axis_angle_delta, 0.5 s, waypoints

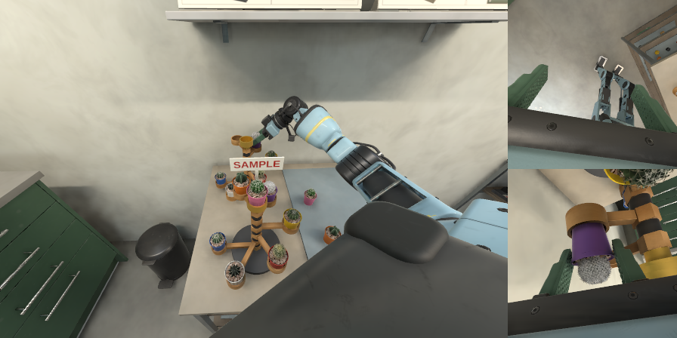R 693 -396 219, 51 50 -70, -70 72 0, 51. L 334 396 420, 0 0 -100, 26 -97 0, 110. Base. Head -32 40. Camera 148 -45 592, 65 -41 -64, -53 -85 0

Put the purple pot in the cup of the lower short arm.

right position: 0.0 0.0 -0.6; gripper: 6.4
left position: 0.0 0.0 0.0
base: 0.0 0.0 0.0
